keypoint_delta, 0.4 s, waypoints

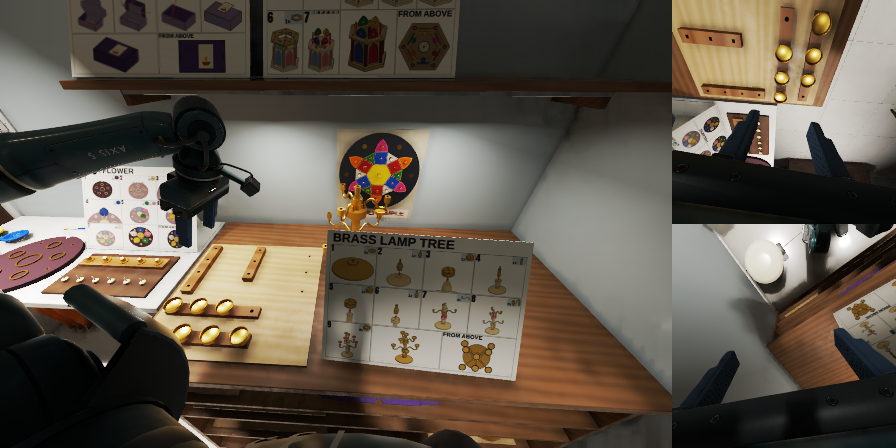R 498 140 32, 0 100 -2, -91 0 42, 110. L -271 264 352, -35 94 1, -18 -5 -98, 55. Base. Head 25 35. Camera 556, 0 58 82, 100 0 0

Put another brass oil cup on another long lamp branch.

R500500499500499500500499500 L500500499500499501500499501 B500499597 E499500
